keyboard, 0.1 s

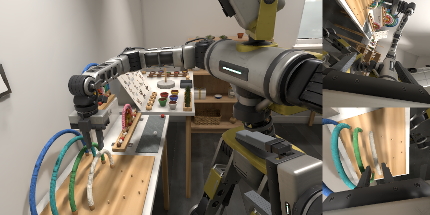R -241 398 594, 0 100 0, 99 0 -12, 31. L 141 258 295, -27 25 93, -15 -96 22, 110. Base. Camera 587, -2 42 91, 100 5 0

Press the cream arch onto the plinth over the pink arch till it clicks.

R> f5
